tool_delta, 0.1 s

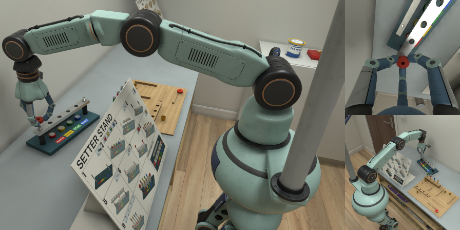R -387 566 755, 1 100 0, 92 -1 -39, 23, tips 0 -19 146, 18 10 146, -17 10 146. Base. Camera 688, 6 56 83, 99 -10 0

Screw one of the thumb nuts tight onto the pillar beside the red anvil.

R500500502501500498485t500511495i488492494m512491494 B500500500
